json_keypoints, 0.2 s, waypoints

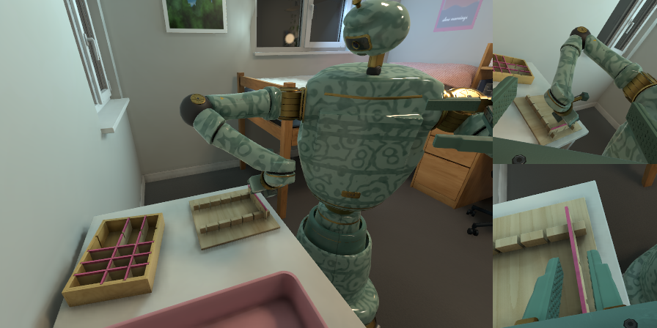R 224 -310 87, -58 -41 -70, -59 81 1, 26. L 431 51 409, -19 -98 -7, -95 16 28, 110. Base. Camera 892 -161 520, -86 -25 -44, -27 96 -1
{"right": {"points": [293.5, -260.2, 171.7, 237.6, -328.3, 87.1, 210.5, -291.1, 87.5]}, "left": {"points": [453.8, 168.9, 417.3, 369.9, 61.7, 427.6, 492.8, 40.9, 390.6]}, "base": [0.0, 0.0, 0.000]}

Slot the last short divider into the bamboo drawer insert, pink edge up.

{"right": {"points": [295.4, -260.0, 146.9, 239.9, -327.8, 61.8, 212.9, -290.5, 62.1]}, "left": {"points": [453.9, 168.6, 417.4, 370.0, 61.5, 427.6, 492.9, 40.6, 390.7]}, "base": [0.0, -0.1, 0.000]}
